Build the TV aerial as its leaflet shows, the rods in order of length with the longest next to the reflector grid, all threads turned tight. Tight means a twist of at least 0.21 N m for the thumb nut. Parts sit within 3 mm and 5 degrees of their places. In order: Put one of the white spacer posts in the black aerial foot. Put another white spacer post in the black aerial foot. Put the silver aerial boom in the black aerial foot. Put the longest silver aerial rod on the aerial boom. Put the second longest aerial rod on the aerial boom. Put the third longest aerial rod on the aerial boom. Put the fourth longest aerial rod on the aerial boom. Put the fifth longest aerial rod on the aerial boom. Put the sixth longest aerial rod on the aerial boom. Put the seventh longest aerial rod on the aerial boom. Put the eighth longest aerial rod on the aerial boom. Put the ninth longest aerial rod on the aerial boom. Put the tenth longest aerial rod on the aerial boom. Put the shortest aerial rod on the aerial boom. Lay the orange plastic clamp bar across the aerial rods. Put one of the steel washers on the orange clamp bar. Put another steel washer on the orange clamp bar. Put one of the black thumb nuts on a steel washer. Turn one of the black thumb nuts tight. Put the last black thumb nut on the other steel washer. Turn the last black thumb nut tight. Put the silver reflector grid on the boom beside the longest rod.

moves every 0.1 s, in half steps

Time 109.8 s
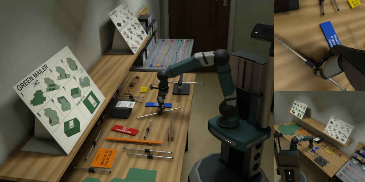C526 R524743673512580441483560578000t515537624i516555626m506544571e609655666

R519436525t501508498m500500497
R530434538
R531442539i501491497m500500497
R525456534
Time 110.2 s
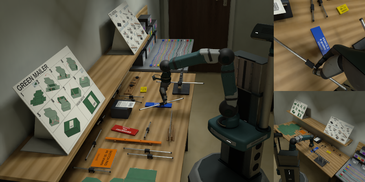C526 R529730680512580441483560578000t515537624i516555626m507544568e616654666

R514476522
R506492508i501492497m500500497
hold
hold
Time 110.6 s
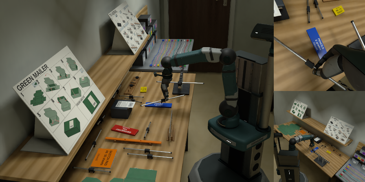C526 R531727682512580441483560578000t515537625i516555625m507544564e617654666

R500500500m500501498
hold
R507490510500504500500
R515474526500508500500
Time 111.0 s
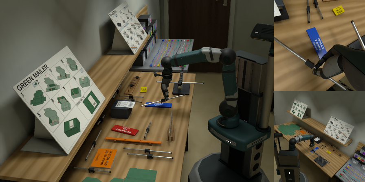C526 R531726683512580441484560578000t515537625i516555625m507545563e618654666

R529454548500514500500
R539440565499518498500
R549434580499522498500
R555434589499524498500
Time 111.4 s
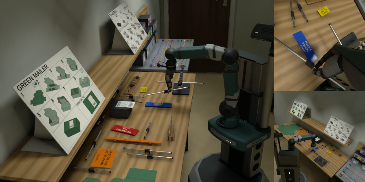C526 R538715695505580440494560580000t515537625i516555625m507545563e622654665

R562440593498526497500
R568450594498528497500
R571468592498528497500
R574486585498528497500
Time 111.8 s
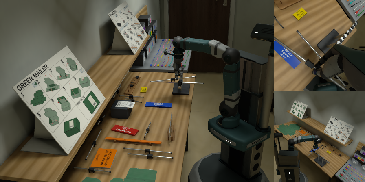C526 R552705714494579439511561578000t515537625i516555625m507545563e623654665

R566506574498526497500
R553524558498520497500
R535536534499512498500
R516538516
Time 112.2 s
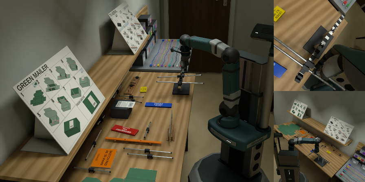C526 R563708727486578439523562575000t515537625i516555625m507545563e622654666

R504530502500502500500
hold
hold
hold
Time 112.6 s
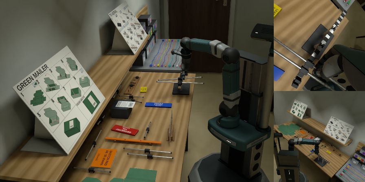C526 R563712727486578439523562575000t515537625i516555625m507545563e622654666

R501500502
R501502502
R501506502
R498508501
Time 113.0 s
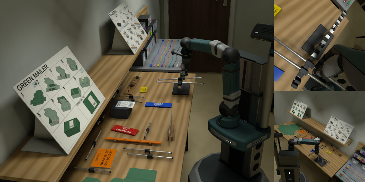C526 R563713727486578439523562575000t515537625i516555625m507545563e622654666

R498508501
R500508500
R503508501
R504506499
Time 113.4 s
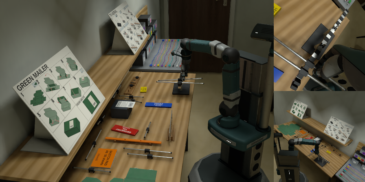C526 R563714727486578439523562575000t515537625i516555625m507545563e622654666

R502504499
R500504500
R497504499
R498502497500498500500
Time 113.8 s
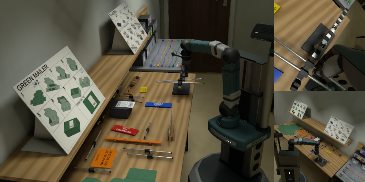C526 R564715727486578439523562575000t515537625i516555625m507545563e622654666

R499502498
hold
hold
hold
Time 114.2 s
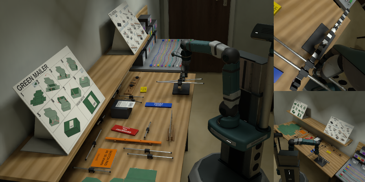C526 R563716727486578439523562575000t515537625i516555625m507545563e622654666

hold
hold
hold
Rt501505499i501497499
Rt499500500i500499500
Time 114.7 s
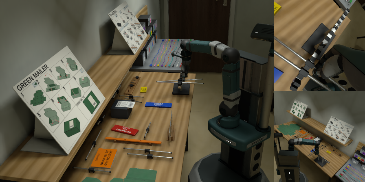C526 R563716727486578439523562575000t515537625i516555625m507545563e622654666

Rt500498500i500502500
Rt500496500i499504500
hold
hold
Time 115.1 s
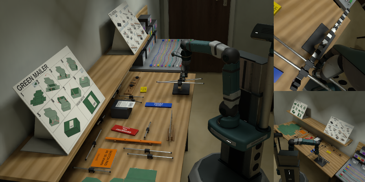C526 R563715727486578439523562575004t515533625i516559626m507545563e622654666

Rm500500502
Ri500501500
R502488506500502500500
R506464520500506500500m500500502
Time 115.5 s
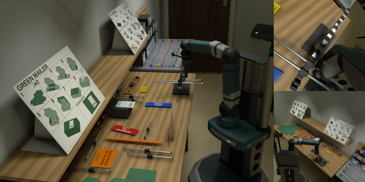C526 R564715727486578439523562575005t515533625i516560626m507545564e622654666

R504446521500492500500
R497442507498464501500m500499506
R490450485498438501500m500499504
R487464473498426501500m499501504
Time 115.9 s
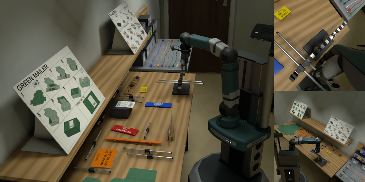C526 R564704729499578437506563578005t515533625i516560626m507544569e620654669

R486476468499422503500m500500502
R485484467499422503500m500500502
R486486464498422501500m500500502
R487486463498422501500m500500502
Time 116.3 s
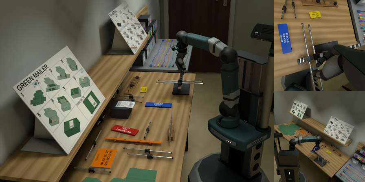C526 R562700722531577445463563568005t515533625i516560626m506544572e620654668

R488488465498422501500
R488490465499426503500
R491492468498432501500m500499501
R493492471498442501500
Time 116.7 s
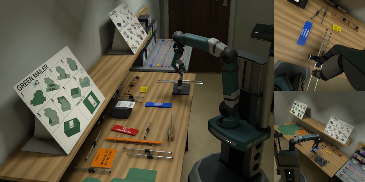C526 R560698715554578468433563539005t515533625i516560626m507544573e620654667

R496494479498454501500m500499501
R496496483500466500500
R498496489500478500500
hold
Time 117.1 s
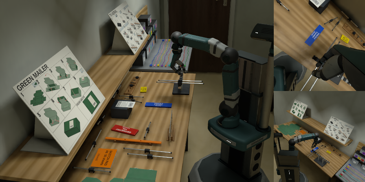C526 R560697712560578483425563520004t515533625i516560626m507543574e621654666

hold
hold
B502500505
B508500518
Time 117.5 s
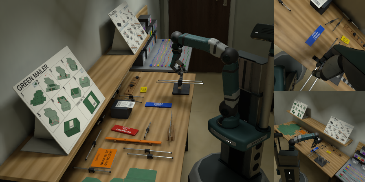C526 R560696712560578483424563519004t515533625i516560626m507543574e621654666

R499500498500500500500 B516501537
Rt500501500 B524501554
B528502562
B528502562
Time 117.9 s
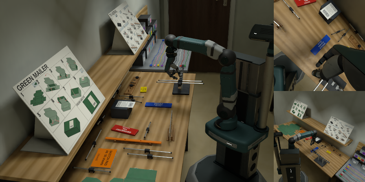C526 R548696696562578491423563509004t515533625i516560626m507543574e615654659

B524501555
B518501539
B510500521
B509500509
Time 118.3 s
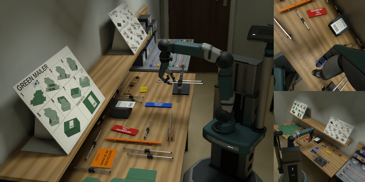C526 R539696680563578499422563499003t515533625i516560626m507543574e610654651

R502500503 B518500508
B533501516
B547501524
R498500497 B556501527
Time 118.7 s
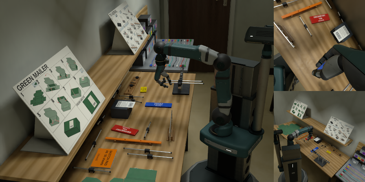C526 R531696668563578502422563496003t515533625i516560626m507543574e603654642

B559501527
B555501528
B546501524
B533501517
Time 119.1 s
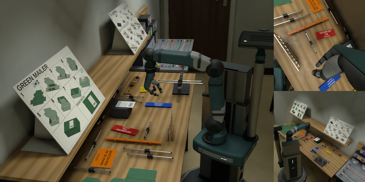C526 R516696643562578507423563490003t515533625i516560626m507543574e590654623

B517500507
R501500504
hold
hold
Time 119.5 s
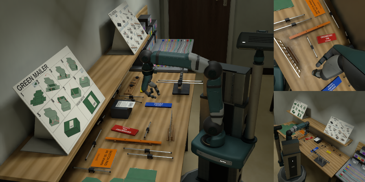C526 R514696639562578507423563489003t515533625i516560626m507543574e588654620

hold
hold
R489508488501482504500
R478518474502464506500
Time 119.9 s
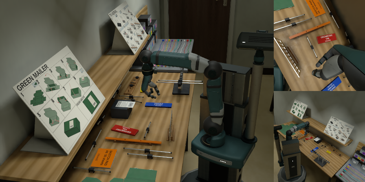C526 R513697638561579510423562486003t515533625i516560626m507543574e588654620

R467528462502444511500
R458536456504432514500
R454540449504426517500
R453542447506424516500
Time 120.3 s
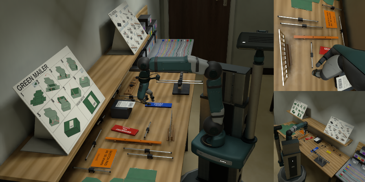C526 R504704631544583536431556454003t515533625i516560626m507543574e587654619

R450544447507424517500
R447546446508424516500
R444548446508424516500
R442548445511424517500
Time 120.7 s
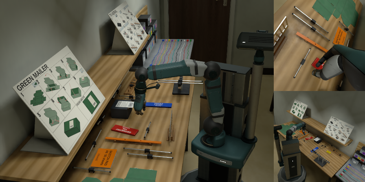C526 R492713621509583555459553426003t515533625i516560626m507543574e584654618

R442550445512424518500
R437552446514424517500
R433552446516424516500
R428552450517426515500
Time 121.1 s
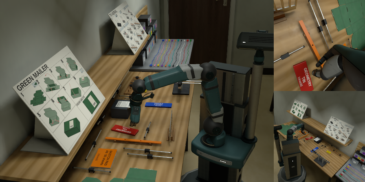C526 R477724611469576556496558419003t515533625i516560626m507543574e578655616

R424550452518426512500
R419550455520424508500
R412548462522424504500
R406544471523426499500
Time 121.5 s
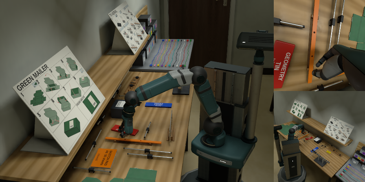C526 R459733601438567541532569436003t515533625i516560626m507543574e565659613

R404536482523430492500
R403528495522434483500
R407516512518442476500
R417508524514450471500
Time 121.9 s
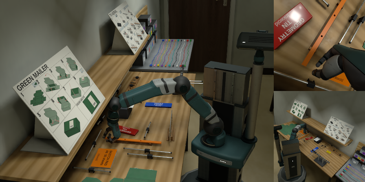C526 R439739599432570520564571469003t515533625i516560626m507543574e542671609

R436500526508462473500
R453498524506474479500
R475498517502488489500
hold
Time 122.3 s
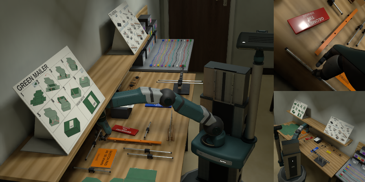C526 R430740603441580510579560487003t515533625i516560626m507543574e526686609

R498496501500500500500
R500498500
hold
hold
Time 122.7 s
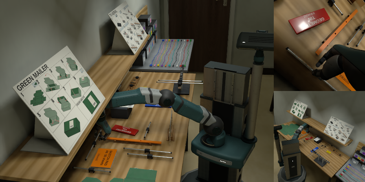C526 R430740603441580510579560487003t515533625i516560626m507543574e525687610

R494508502
R487518502
R483524504500502500500
R485518503
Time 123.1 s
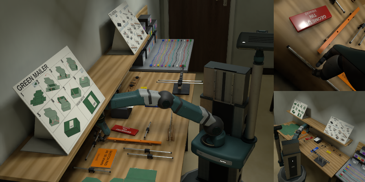C526 R427743603441580510579560486003t515533625i516560626m507543574e523689610

R492510503
hold
R500500500
hold
Rt500506500i501494500
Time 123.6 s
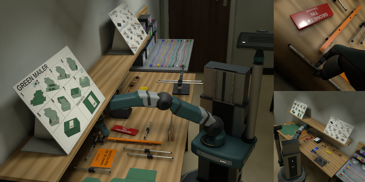C526 R426744604441580510579560486003t515533625i516560626m507543574e522691610

hold
Rt500506500i501494500
Rt500503499i500497499
Rt501507497i501493497m500500499
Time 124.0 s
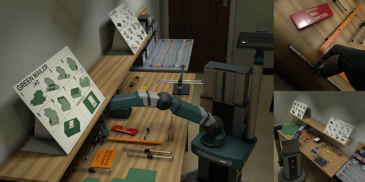C526 R426744604441580510579560486000t515537625i516557626m507543574e522691610

Rt500509496i501491496m500500497
R500498500499500503500
R503486493498502511500m500500497
R507472488497506521500t501509498m500500497
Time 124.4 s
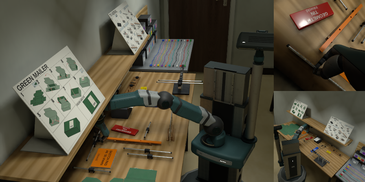C526 R426743603438578510577563485000t515537624i516555625m507543571e524688610

R522472486495514535500m500500497
R535480488490520546500
R557474495484532544500t502509497m500500497
R573458509477548534500
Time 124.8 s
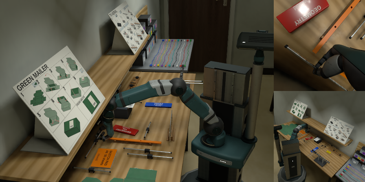C526 R432737602421559516553580471000t514537625i516555625m507543568e544669611

R582450522473560521500
R580448530470566508500i501492498m500500497
R572452536470568498500
R567454539471568493500
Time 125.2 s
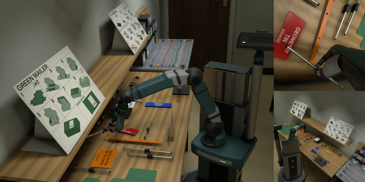C526 R449727608428557540524574438000t515538624i516556626m507544565e563659615

R562456543473570489500m500501498
R559460545474570486500
R556460544476570485500
R553462547477570484500
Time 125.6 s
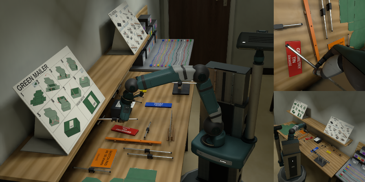C526 R462719618458571557494560420000t515538624i516555626m507545563e571657617

R551462548478570486500
R548466550480572485500
R548466550483572485500
R545468549483572485500
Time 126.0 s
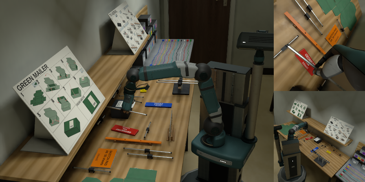C526 R474712627495582558459551424000t515538624i516555626m507545563e574656619

R546466551484572484500
R546468551487572484500
R544470552487572484500
R546470551488572486500
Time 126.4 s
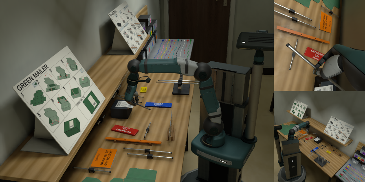C526 R485705637531585542431550448000t515537624i516555626m507545563e574656621

R546470551490570485500
R545472549492568484500
R539476544493562486500
R534480537494554487500
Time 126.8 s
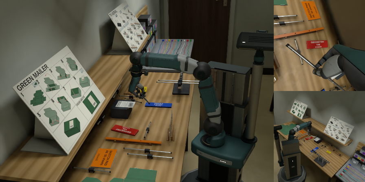C526 R495699645554583516419556482000t515538624i516555626m507545563e574656623

R529482529496544491500
R523488523497534492500
R514492514498522494500
R507496507
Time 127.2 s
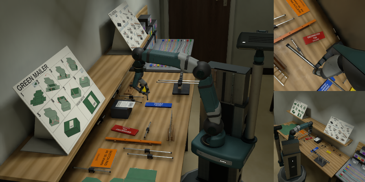C526 R500697649560580499420560501000t515538624i516555626m507545563e574656625

R501498502500502500500
R500500500
hold
B500500496
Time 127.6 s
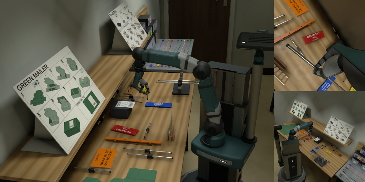C526 R500696650560580498420560502000t515538624i516555626m507545563e574656625

B500500484
B500500467
Rt503509497 B500500450
R501500502 B500500438
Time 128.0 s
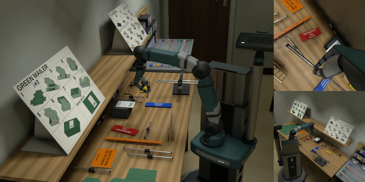C526 R502696658560580494421560509000t515538624i516555626m507545563e574656627

B500500431
B500500428
B500500430
B500500437
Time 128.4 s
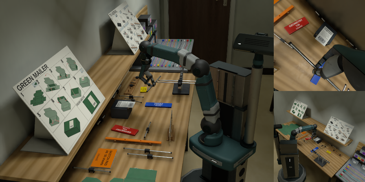C526 R510696677557580482424560524000t516538624i516556626m507545563e574656632

B500500449
B500500465
B499500482
R499500498 B494500495
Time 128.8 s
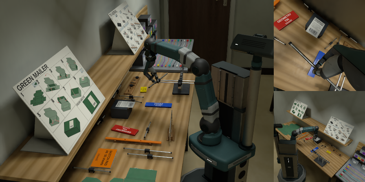C526 R515696687555580475427560533000t516538624i516556626m507545563e574656635

B482500501
B467500501
B453500499
B444500498
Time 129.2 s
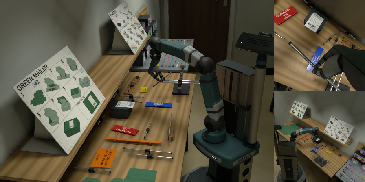C526 R525696692555580476427560532000t516538624i516556626m507545563e584656641

B439500498
B441500498
B447500499
Rt501509498 B459500499
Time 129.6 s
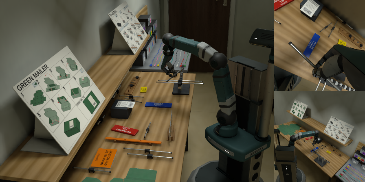C526 R545696706555580475427560533000t516538624i516556626m507545563e604656654

B473500500
R496500498
hold
hold
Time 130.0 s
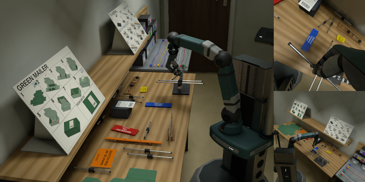C526 R551696710555580475427560533000t516538625i516556626m507545563e610656658

hold
hold
hold
R501502512499516498500 B500500500
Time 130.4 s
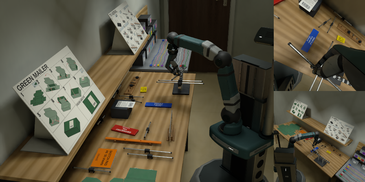C526 R551696710555580475427560533000t516538625i516556626m507545563e610656658

R502504528498534497500
R502508542497552495500
R503510551496562493500
R503514555496570493500
